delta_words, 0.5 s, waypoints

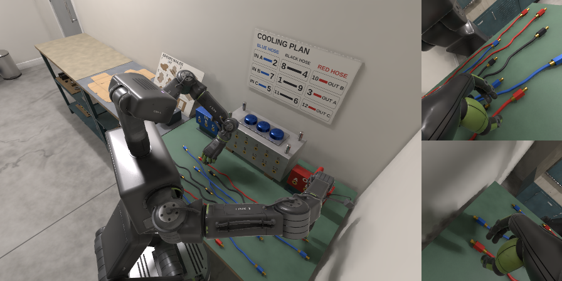R 389 869 386, 10 100 0, -61 6 -79, 30, tips 15 24 124, 24 69 125, 6 69 125, -10 40 66, -21 39 60. L 14 869 752, -1 100 9, 78 -5 63, 30, tips 15 -24 124, 24 -69 125, 7 -69 125, -10 -40 67, -22 -39 60. Base. Camera 922, 1 70 71, 100 -2 0

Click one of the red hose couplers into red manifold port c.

R down 21 near 8 tipaway 1 open 1t500500499i500500500m500500500r500500499l500499500 L up 1 near 1 tipnear 1 open 1t500500499i500500500m499501500r500500500l500501500 B500500500
